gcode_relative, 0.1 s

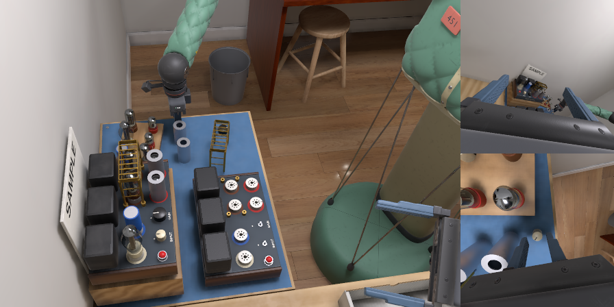R 751 -399 40, 0 0 -100, -26 -97 0, 37. L 735 369 518, 74 -66 -12, -57 -71 41, 110. Base. Camera 1064 508 1061, -31 -54 -78, -89 45 4

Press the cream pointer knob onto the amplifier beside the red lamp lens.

T1 G91 G1 X-0.6 Y-0.4 Z-6.2
T2 G91 G1 X0.6 Y-0.9 Z-0.1
